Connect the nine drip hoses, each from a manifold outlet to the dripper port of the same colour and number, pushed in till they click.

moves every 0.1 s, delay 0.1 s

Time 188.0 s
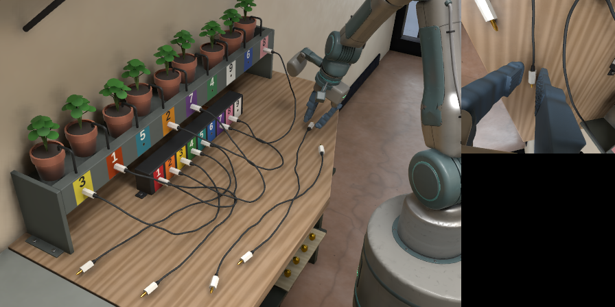C536 R558712585476596518424471558024e599582513

R500503501500494500494
R500506502500488500500
R500509503500486500500
R500508503500487500500
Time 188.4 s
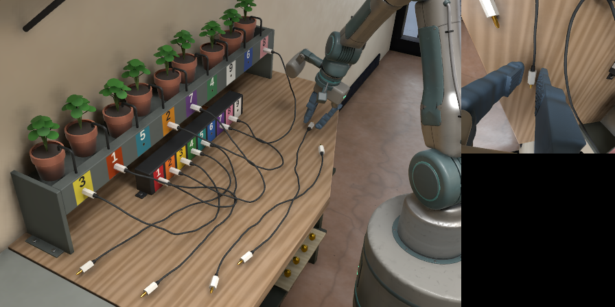C536 R558713586475596516419471552022e598583515

R498511502500491500500
R497512502
R497511500
R498507500
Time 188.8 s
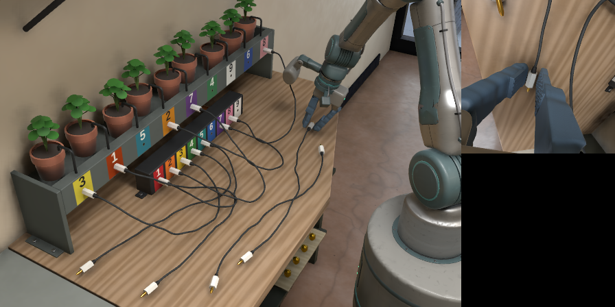C536 R557718587474596512413471541018e597586520

R499505499
R499504500
hold
R499502500500500500483
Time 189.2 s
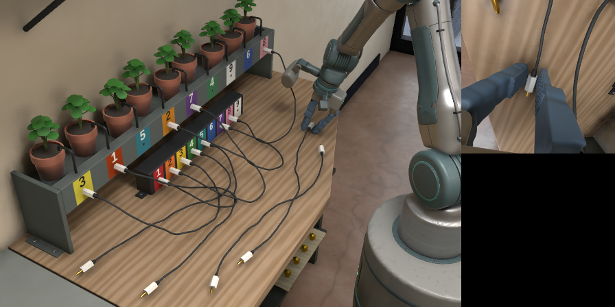C536 R557720588474596512413471541017e596587522

hold
hold
R498501500
hold
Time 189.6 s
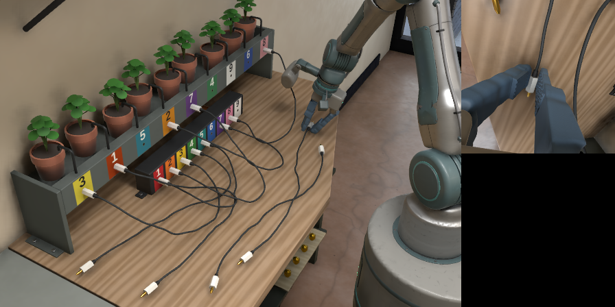C536 R557721588474596512413472541012e596587522

hold
R501494497500497501500
R503486495500492501500
R506478491500485501500
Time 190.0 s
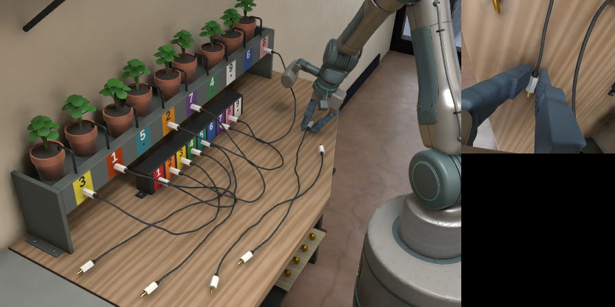C536 R557720587473596512412471539012e596587522

R507476488500479501500
R503477487500474500500
R497481489499472500500
R490484492499471500500
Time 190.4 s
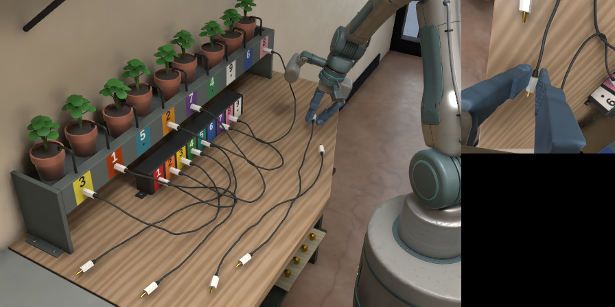C536 R558711583471596504405471510012e600584517

R485489495499471501500
R478492498499472501500
R472495502499472501500
R466498505499472501500
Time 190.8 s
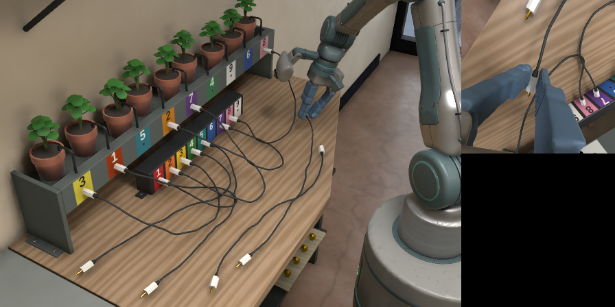C536 R551707582472595491408470473012e598585519

R462501509500472501500
R457504512500472501500
R454507515500472501500
R453511517500473501500
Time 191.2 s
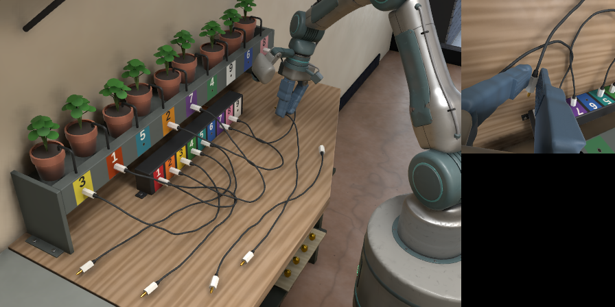C536 R535708586478595480426470439012e588593528

R455513518500475501500
R465513514500481500500
R477510510500488500500
R490505504
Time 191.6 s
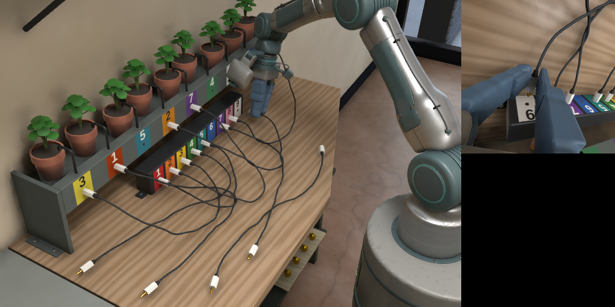C536 R519714593486595473449469420012e574607539

R497501501
hold
hold
hold
R498498500500500501500
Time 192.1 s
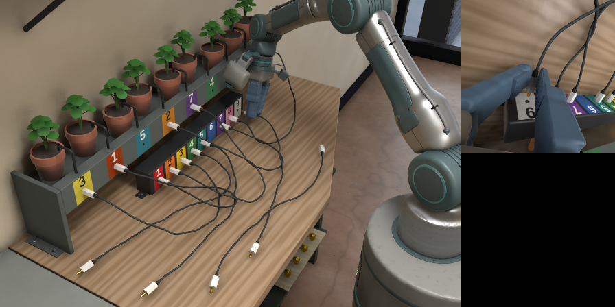C536 R517715594486595473451469419012e572610540

R495498502501499501500
R493499503
R493499503
R493499503
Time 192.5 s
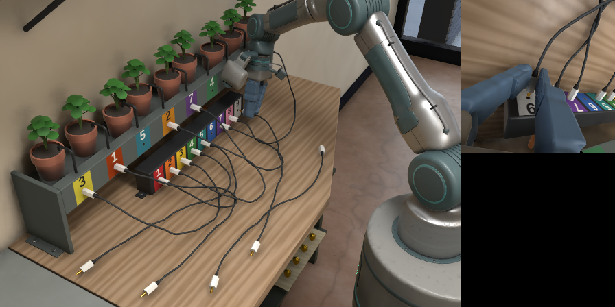C536 R515715595485595473452469418012e571611541

R493498503
R491498504
R489498506501501501500
R488498507502501502500
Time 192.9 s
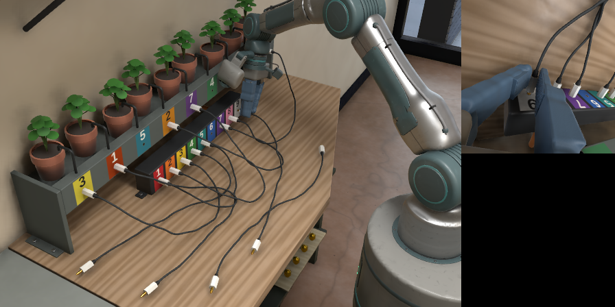C536 R513715596486595472452469418012e570614542

R487498508
R487498508
R489498506501502500500
R491497505
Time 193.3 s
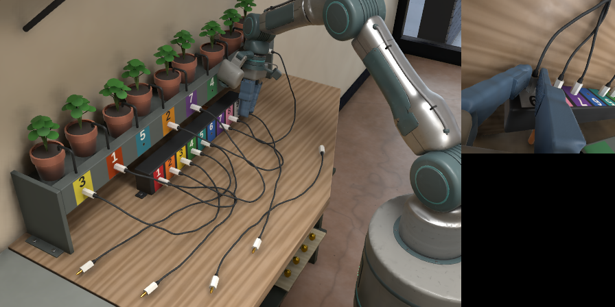C536 R511715597483595473454469417012e569615543

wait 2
R496498502
R500498500499502498510
R501499499499502497508
hold
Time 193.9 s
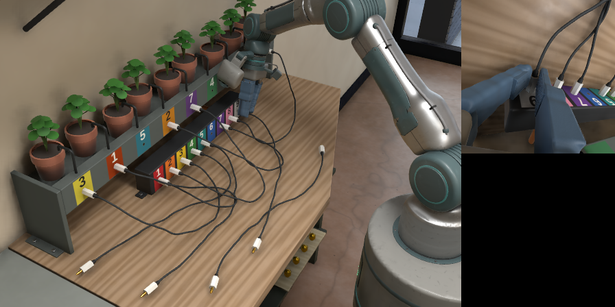C536 R511715597483595473453469417012e570614542

R500499499
hold
hold
R503492499
R506484497499501498500
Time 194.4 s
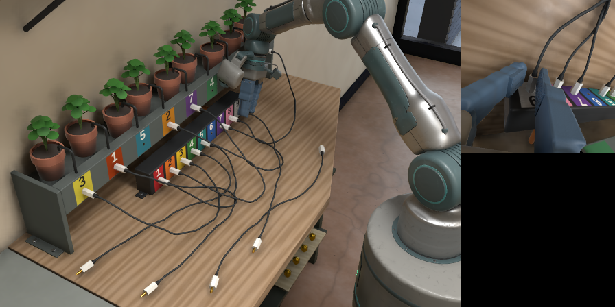C536 R511715597483595474453469417020e570614542

R511476491499496498500
R514475480500490498500
R514475464500483499500
R513475451500478499504
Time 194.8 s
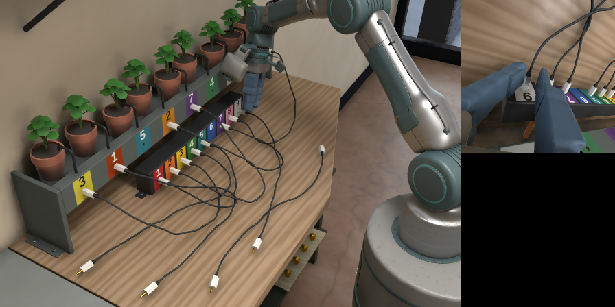C536 R514709595485595472456469416020e572609539

R512476443500475499500
R510479440500475499500
R508483438500476500500
R507486437499477500500
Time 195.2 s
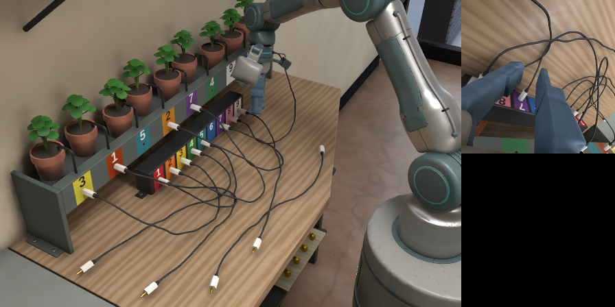C536 R520699573496595470487470406024e575596525

R505489436499477500500
R503491436499477499500
R502494435500477500500
R501496436499477500500
